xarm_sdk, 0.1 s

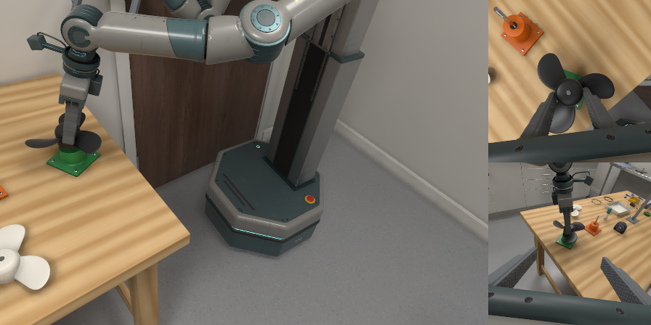R 655 -148 240, 54 63 -56, 79 -62 6, 128. L 822 72 98, 23 -11 -97, -47 -88 -1, 53. Camera 948 791 684, -50 -52 -69, -80 58 15
right.set_servo_cartesian([655.4, -147.5, 240.2, 173.5, -55.9, 57.3])
right.set_gripper_position(850)
left.set_servo_cartesian([821.9, 71.6, 98.4, -179.6, -14.6, -28.3])
left.set_gripper_position(355)

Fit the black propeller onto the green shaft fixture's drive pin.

right.set_servo_cartesian([655.5, -147.5, 240.2, 173.5, -55.9, 57.3])
left.set_servo_cartesian([821.6, 70.3, 90.3, -179.7, -14.7, -28.5])
left.set_gripper_position(288)
